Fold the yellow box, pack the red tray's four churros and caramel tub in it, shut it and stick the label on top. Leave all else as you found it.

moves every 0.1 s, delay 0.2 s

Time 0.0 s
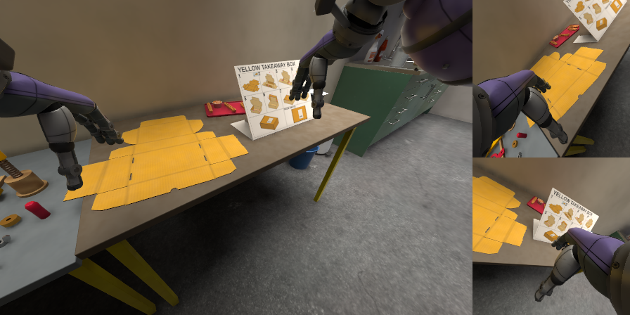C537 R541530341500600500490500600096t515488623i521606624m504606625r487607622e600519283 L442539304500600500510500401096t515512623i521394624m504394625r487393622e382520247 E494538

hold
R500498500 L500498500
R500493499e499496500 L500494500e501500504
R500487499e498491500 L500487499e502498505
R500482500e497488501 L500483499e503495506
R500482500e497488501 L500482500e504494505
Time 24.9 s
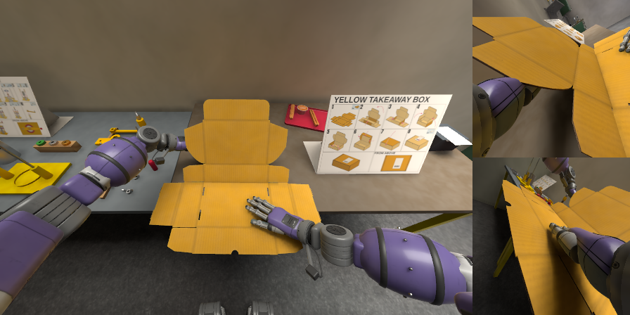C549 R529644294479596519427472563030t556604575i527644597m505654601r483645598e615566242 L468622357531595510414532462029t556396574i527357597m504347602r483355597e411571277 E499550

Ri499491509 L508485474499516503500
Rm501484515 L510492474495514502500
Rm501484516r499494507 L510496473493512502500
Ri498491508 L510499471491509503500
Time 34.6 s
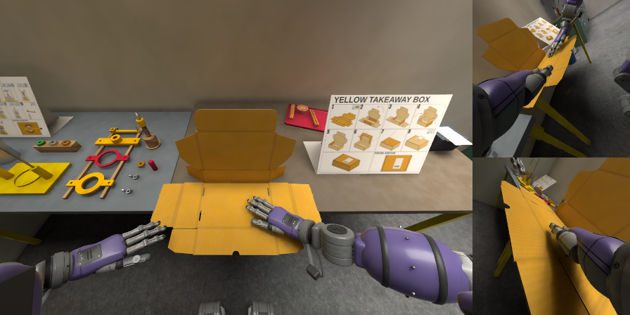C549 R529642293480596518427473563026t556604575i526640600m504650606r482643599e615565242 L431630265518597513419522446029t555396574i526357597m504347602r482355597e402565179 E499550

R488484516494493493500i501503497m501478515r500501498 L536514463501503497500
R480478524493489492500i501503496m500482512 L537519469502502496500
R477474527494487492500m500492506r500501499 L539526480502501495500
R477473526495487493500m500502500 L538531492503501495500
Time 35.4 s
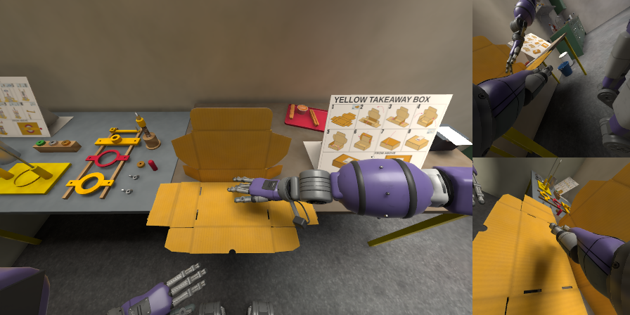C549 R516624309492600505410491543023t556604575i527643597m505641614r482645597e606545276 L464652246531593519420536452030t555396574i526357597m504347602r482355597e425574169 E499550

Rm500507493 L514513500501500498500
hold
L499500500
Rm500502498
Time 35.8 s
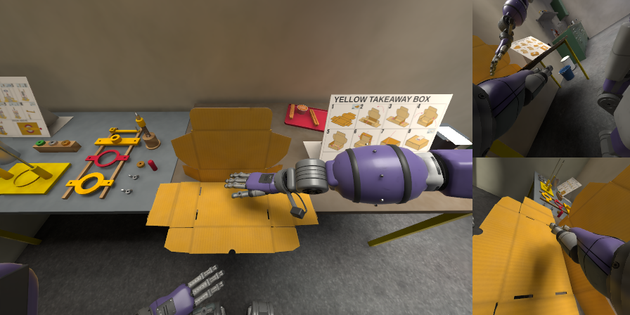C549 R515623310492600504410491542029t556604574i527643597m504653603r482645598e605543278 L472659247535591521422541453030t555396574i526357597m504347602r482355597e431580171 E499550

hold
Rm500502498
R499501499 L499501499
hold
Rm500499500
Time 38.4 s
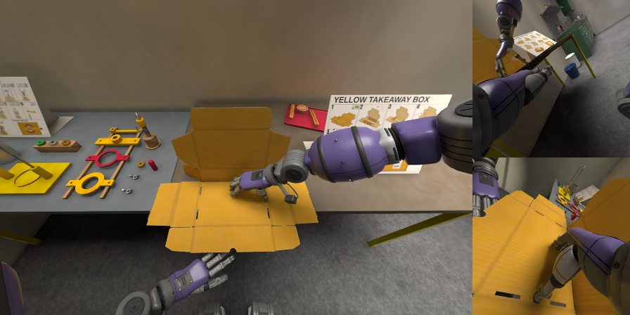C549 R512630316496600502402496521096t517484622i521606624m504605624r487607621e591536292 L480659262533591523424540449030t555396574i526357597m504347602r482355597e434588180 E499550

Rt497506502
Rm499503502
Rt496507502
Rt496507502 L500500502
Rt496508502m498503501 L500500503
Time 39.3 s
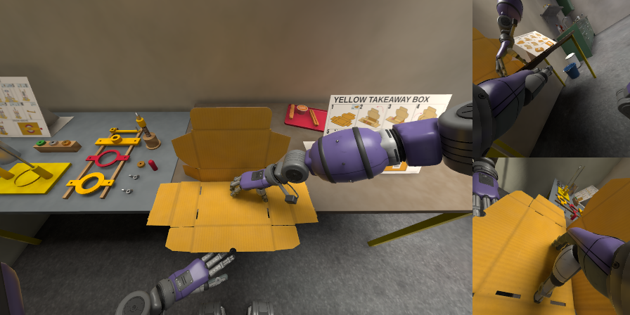C549 R512630316496600502402496521096t516485622i521606624m504606625r487607621e591536291 L480659262534591523424541449030t555396574i526357597m504347602r482355597e434588180 E499550

Rt496509502 L502494501
Rt496510502 L505484501
Rm499503501 L507477500
L508475500
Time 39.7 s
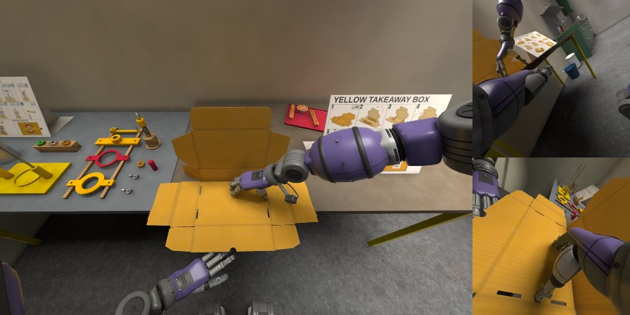C549 R513630316497600502402496521096t515486622i521606624m504607625r487607621e591536291 L481656262533591523424541449030t555396574i526357597m504347602r482355597e434587178 E499550

R502514497t497510502 L510475501
Rt498510502 L514477501499500501500e510495491
L517478502e511497493
Rt500508502m500501501 L519479503500500501500r500497497e504498496
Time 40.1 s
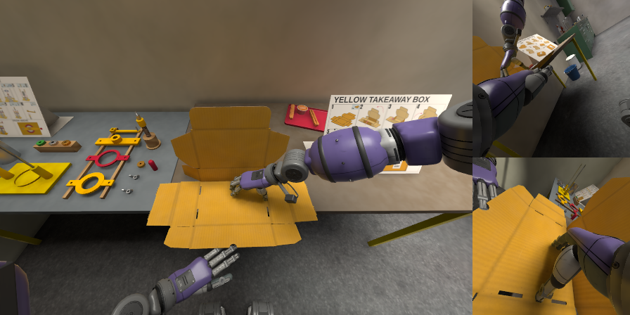C549 R513630316497600502402496521096t513487622i521606624m503608625r487607621e591536291 L485646261533592522424539449030t555396574i526357597m504347602r482357600e435584175 E499550

Rt500506501m501500501 L519480505500500501500e500501500
Rt501505501m501499501 L518480508500500501500r499496495e501503503
Rt503504501 L513480512500500501500r499495495e500507508
Rt505504501m501498501 L507481517499500501500r499493492e496511513
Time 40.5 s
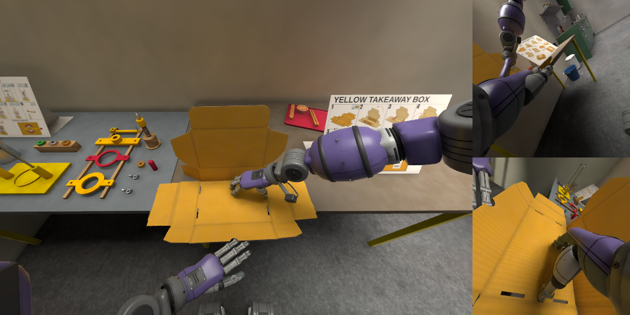C549 R513630317497600502402497521096t509489622i521606624m503609625r487607621e591536291 L493638262531593521423537448030t555396574i526357597m504347602r483360603e437584175 E499550

Rt507504501m501497501 L502484523499499501500r498494493e498515518
Rt508504501 L500487527499499501500r498493491e501516521
Rt509504501m501496501 L501492528498498503500r496492490e503518525
Rt509504501 L501497529497496505500r495491489e505520528
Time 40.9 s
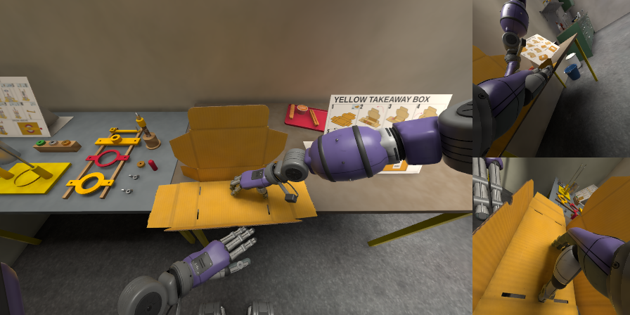C549 R513630317497600503402497521096t510488622i521606624m503609625r487607621e591536291 L494631270528594519422534447030t555396574i526357597m504347602r486360604e436590182 E499550

Rt510504502m501496501 L501503527496495506500r494492489e504518528
Rt511504501m501495501 L500508523496496505500r493494491e499514526
Rt512504501 L500513517497497503500e492508521
Rt513505502 L499517509r493496492e489503513
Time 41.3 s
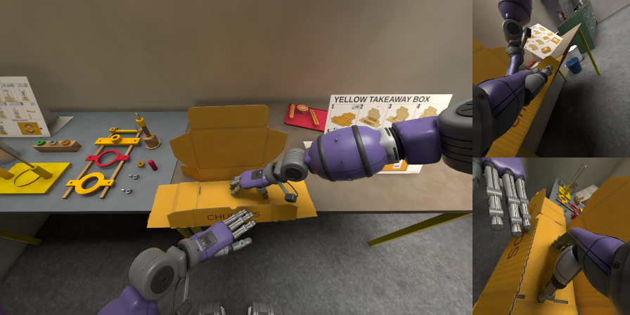C549 R513630317497600503402497520096t510486621i521606624m504608625r487607621e591536291 L495632280520597516423526442030t555396574i526357597m504347602r485354596e437597193 E499550

Rm501495502 L499518504r494497494
Rt514505502 L499519503
Rm502495502 L499516503r495500497
Rt515505501m502495502 L499512502r495502500
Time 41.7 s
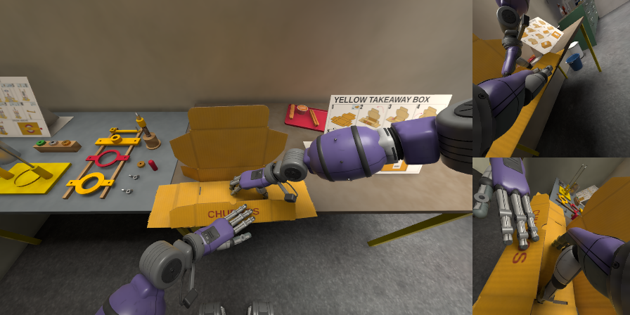C549 R513630317497600503402496520096t511486621i521606624m503607625r487607621e591536292 L495637283520596517424527441030t555396574i526357597m504346601r482349589e434597196 E499550

Rt515505501 Lm500502503r496503502
Rt516505501 L499508501496500503500m500503504r496504503
Rt517505501m502494502
Lm501504505r496504503
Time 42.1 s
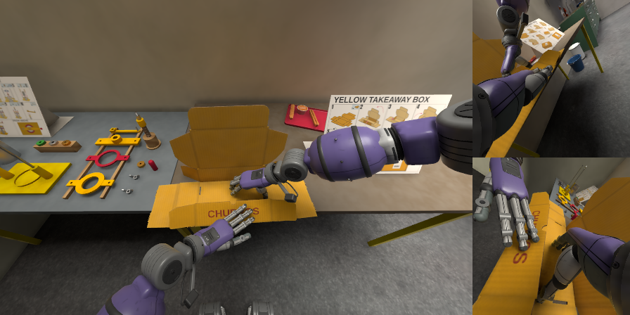C549 R513630317497600503402496520096t512486622i521606624m504608625r487607621e591536292 L495638283521596519424528442031t555396574i526357597m504344599r481347587e433597196 E499550

Lm501505505r497507508
Rt517505501m502493502 Lm501505506r498508510
Rt518505501 Lm501506506r498508511
Rt517505501 L498507501r498508511
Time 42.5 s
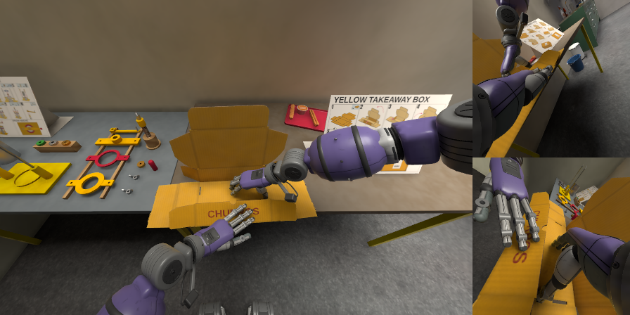C549 R513630317497600503402496520096t513486622i521606624m504607625r487607621e591536292 L495638283522596519424528442031t555396574i526357597m504345599r481348586e433597196 E499550

Rt516505501m501493502 Lm500506506r498509512
Lm500505506r498509512
Rt514505501 Lr498510512
Lr498510513
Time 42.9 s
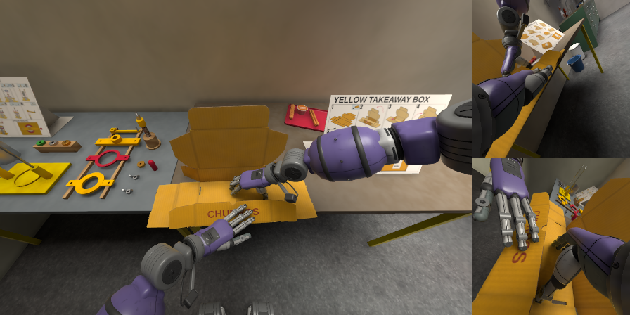C549 R512630317497600503402496519096t514486622i521606624m504607625r487607621e591536292 L495638283522596519424529442030t555396574i526357597m505346601r482350589e433597196 E499550

Rm501493502 Lr498512514
Rt513505501 Lm499505505r498512515
hold
Rt512505501 Lr498512514
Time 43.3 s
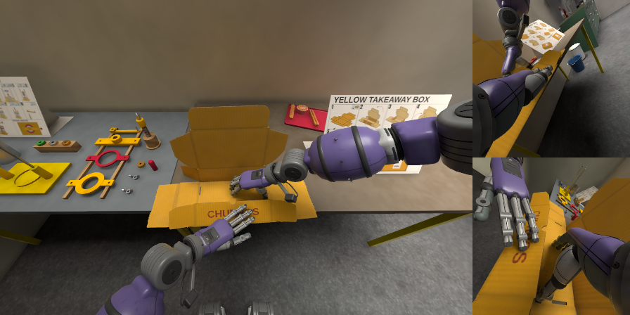C549 R512630317497600503402496519096t514486622i521606624m504607625r487607621e591536291 L495638283522596519424529442029t555396574i526357597m505347602r482350591e432597196 E499550

Lr498513515
Rt511505501 Lm499504505r498512513
Lr498513514
Rt510505501 Lm499503504r499514515
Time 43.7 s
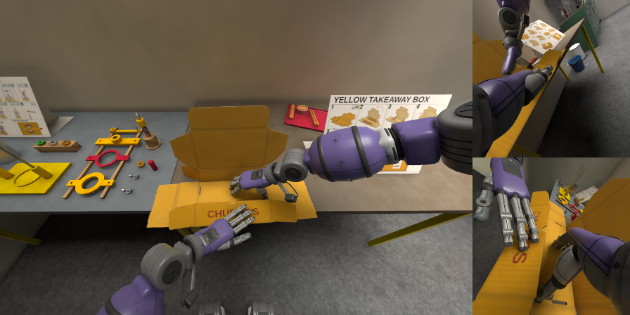C549 R512630317497600503402496520096t514486622i521606624m504607625r487607621e591536291 L495638283522596520424529442029t555396574i526357597m505348603r481351592e433597196 E499550

Rt510506501 Lm499502503r499515515
Rt509506501m501492501 Lr500515516
Rt509505501 Lm499504504r500516516
Lm499502501r500517516
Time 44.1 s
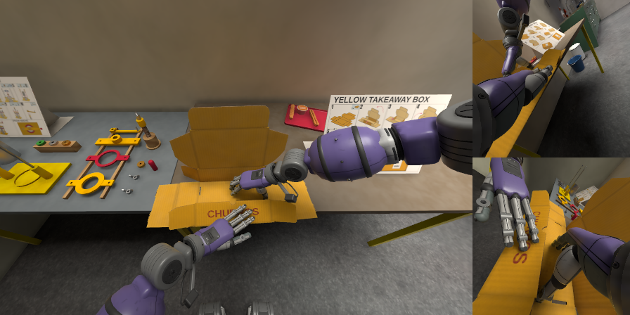C549 R513630317497600503402496520096t514486622i521606624m504607625r487607621e591536291 L495638283522596519424529442029t555396574i526357597m504348604r481352593e433597196 E499550

Rt508505501m501491502 L498513500r500517517
L498517499m499502501r500518517
L497518499m499501500
Lm499502502r501519519
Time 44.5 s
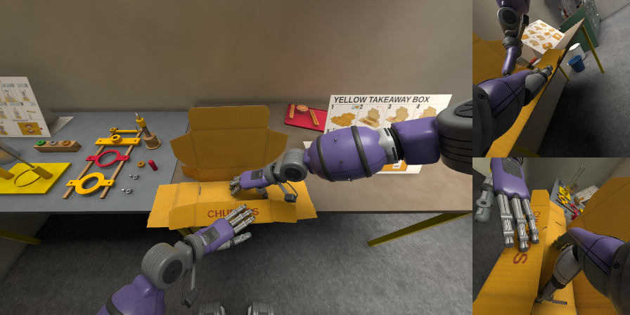C549 R512630317497600503402497520096t513486621i521606624m504607625r487607621e591536292 L495638283522595520424530442029t555396574i526357597m504348603r481352593e432597196 E499550

Rm501490502 Lm499501502r501520519
Lm499501502
Rt508506501 Lm499503504r501521521
Lm499503503r501522521
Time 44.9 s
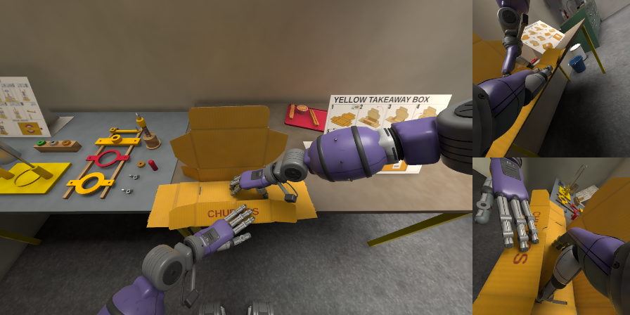C549 R513630317497600503402497520096t513486621i521606624m504607625r487607621e591536292 L495639284523595521424531442030t555396574i526357597m504347602r482351592e432597196 E499550

Rt507506502m502490503 Lr501523521
Rm502489503 Lr501524522
Rt507506502 Lr501525522
Lm499502503r501525522
Lr502526523
hold
Lm499502502r502527523
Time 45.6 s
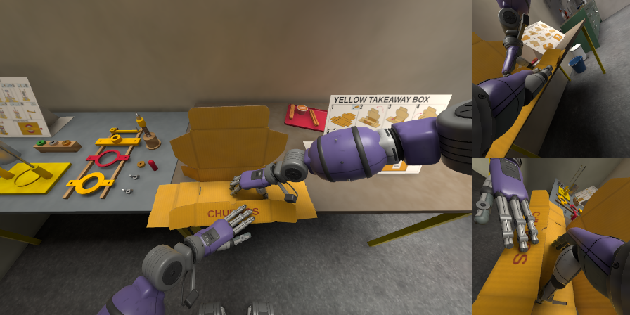C549 R512630317496600503402496520096t513485621i521606624m504607626r487607621e591536292 L495639284523595522424531442029t555396574i526357597m505347602r482352593e432597196 E499550

Lm499501501r502528523
Lr502528524
Lm498501501r502529524
Rm501489501 L497507498
L497493497
L498484492494500503500r501529523
Rt504506501 L497483484497502500500m501499499
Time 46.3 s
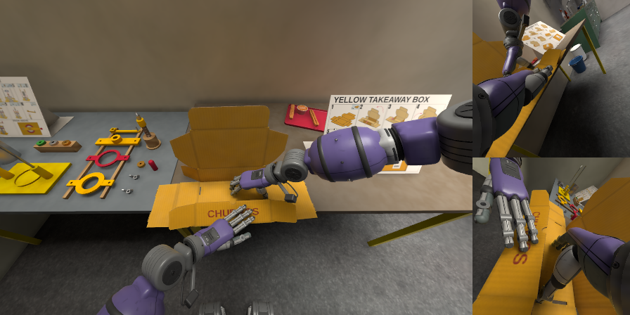C549 R512630317496600502402496520096t514485621i521606624m505607625r487607621e591536292 L495637283522595521424530442029t555396574i526357597m504348604r483355598e432597196 E499550

L494484480499504498500r500517510
L488483479500506497500r499506503e474484489
Rt503506501 L479482486500508499500m501499499r499500500e466484498
L469478497498508501500r499486492
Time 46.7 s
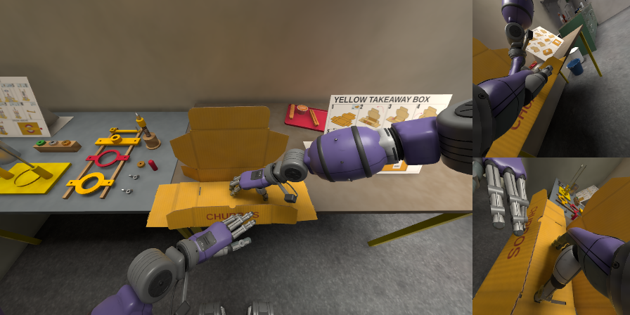C549 R512630316497600502402496520096t516486621i521606624m505606625r487607621e591536291 L493628276525595519422532446029t555396574i526357597m504347603r484383619e425592190 E499550

Rm499489502 L461480508497506503500r499481488
L456487518497503503500r499481486
Rm499489503 L455492523498501503500r499488490e465484522
L454494524498501503500r499491491e470483520
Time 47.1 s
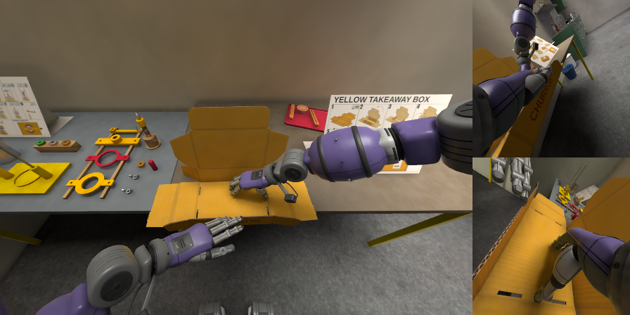C549 R512630316497600502402496520096t516486621i521606624m505607625r487607621e591536291 L479619276525596515417530453030t556396574i526357597m505346602r483368610e407585198 E499550

L454495524498501503500r500493493e474483519
L454494525498501503500e476483519
L454494526498500503500e480485518
L456494528498497503500
